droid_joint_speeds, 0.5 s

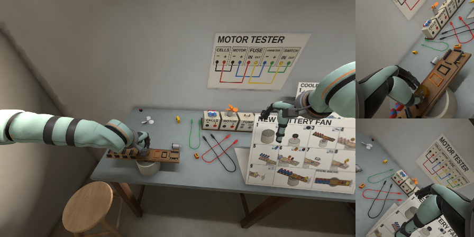R joints 61 78 -26 127 109 -113 95, 451 -254 1117, 0 0 -100, 100 1 0, 81, tips 13 -10 103, 18 89 104, 3 90 105. L joints 90 72 -92 130 69 -72 106, 456 173 959, -1 -1 -100, -99 13 1, 18, tips 13 -24 104, 18 -54 105, 4 -55 106. Torso joints 257. Base. Camera 140 8 1394, 77 7 -64, 8 -100 -1

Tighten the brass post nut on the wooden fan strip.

[0.01, 0.00, -0.01, 0.01, 0.01, -0.01, 0.01, 0.00, 0.000, 0.000, 0.000, 0.000, 0.000, 0.000, 0.000, 0.000, 0.000, 0.27, -0.45, -0.18, -0.18, 0.80, -1.08, 1.77, 0.77, 0.000, 0.000, 0.000, 0.000, 0.000, 0.000, 0.000, 0.000, 0.000, 0.000, 0.000, 0.000, 0.000]
